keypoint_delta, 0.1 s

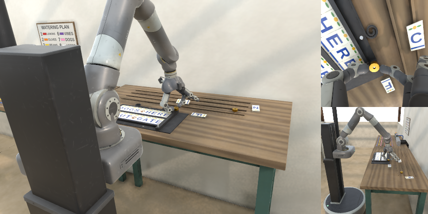R 49 493 1162, 10 99 6, 81 -12 58, 26, tips 0 -26 158, 30 120 161, 0 23 160, -30 122 160. Base. Camera 1382, -2 38 92, 100 6 0

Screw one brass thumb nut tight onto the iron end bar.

R504500496502501493480500525t500500500i500505496m500499500r500503497 B500500500
